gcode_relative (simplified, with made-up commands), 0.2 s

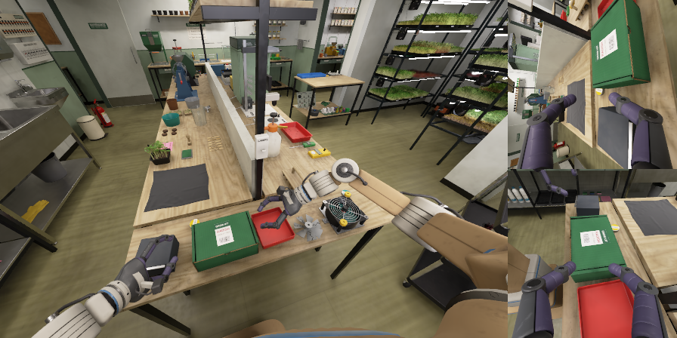R 418 -155 1053, 14 78 -62, 99 -17 0, 50, tips 0 -34 146, 0 33 146. L 382 145 1061, 71 -49 -51, -58 0 -81, 50, tips 0 34 146, 0 -33 147. Base. Camera 95 -25 1571, 73 -22 -65, -29 -96 0

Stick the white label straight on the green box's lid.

T1 G91 G1 X0.1 Y-16.9 Z6.5 A0.0 B0.0 C0.0 S50.2
T2 G91 G1 X0.0 Y0.0 Z0.0 A0.0 B0.0 C0.0 S49.9
